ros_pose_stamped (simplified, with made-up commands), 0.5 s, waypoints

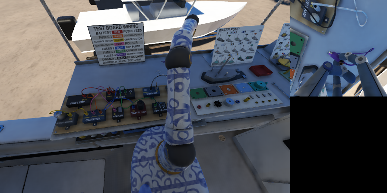R 623 -189 162, 4 0 -100, 100 1 4, 19, tips 0 28 101, 10 3 143, -14 0 145. Base. Head -8 55. Camera 12 140 649, 57 -8 -82, -14 -99 0
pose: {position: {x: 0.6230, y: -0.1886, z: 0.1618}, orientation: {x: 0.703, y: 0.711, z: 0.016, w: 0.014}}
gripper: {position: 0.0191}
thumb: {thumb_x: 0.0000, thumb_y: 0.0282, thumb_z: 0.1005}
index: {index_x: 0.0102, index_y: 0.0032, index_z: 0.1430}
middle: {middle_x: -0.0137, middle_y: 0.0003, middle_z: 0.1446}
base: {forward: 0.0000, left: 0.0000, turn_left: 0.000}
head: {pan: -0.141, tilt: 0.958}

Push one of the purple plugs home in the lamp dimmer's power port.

pose: {position: {x: 0.6276, y: -0.0699, z: 0.2178}, orientation: {x: 0.868, y: 0.469, z: 0.078, w: 0.142}}
gripper: {position: 0.0053}
thumb: {thumb_x: 0.0000, thumb_y: 0.0282, thumb_z: 0.1011}
index: {index_x: -0.0085, index_y: 0.0003, index_z: 0.1320}
middle: {middle_x: 0.0052, middle_y: -0.0021, middle_z: 0.1347}
base: {forward: 0.0000, left: -0.0005, turn_left: 0.000}
head: {pan: -0.141, tilt: 0.955}
